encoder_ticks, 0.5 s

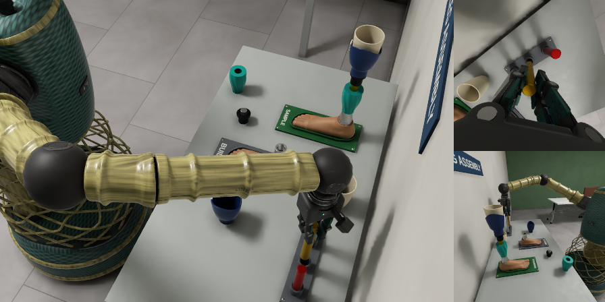R joints 125 37 45 73 -57 -79 -98, 891 -362 196, 0 0 -100, -86 -51 0, 18. Torso joints 440. Base. Camera 809 -921 1192, -12 59 -80, 98 20 0
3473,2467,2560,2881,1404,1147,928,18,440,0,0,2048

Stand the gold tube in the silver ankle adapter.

3555,2474,2598,2975,1413,1090,840,0,441,0,0,2048
